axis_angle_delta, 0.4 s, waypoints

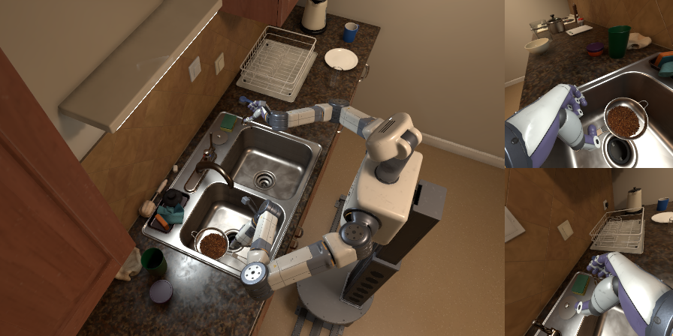R 675 -258 1148, 78 15 -61, 18 -98 -1, 70, tips 15 5 124, 21 89 126, 4 90 125, -12 90 122, -28 91 109. L 498 246 963, 44 -6 -90, -10 -99 1, 26, tips 16 -18 106, 16 -76 108, 6 -44 75, -10 -40 66, -21 -39 60. Base. Camera 180 782 2427, 23 -50 -83, -91 -42 0

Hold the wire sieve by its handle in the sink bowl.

right position: 8.9 10.2 -5.8; rotation: -0.20 0.07 0.98 5.0; thumb: 0.0 0.0 0.0; index: 0.0 0.0 0.0; ring: 0.0 0.0 0.0; little: 0.0 0.1 0.0
left position: -0.3 0.7 -10.8; rotation: 0.13 0.99 0.09 22.3; thumb: 0.0 0.0 0.0; index: 0.0 0.0 0.0; middle: 0.1 0.0 0.0; ring: 0.0 -0.1 0.0; little: 0.0 0.0 0.0
base: 0.0 0.0 0.0
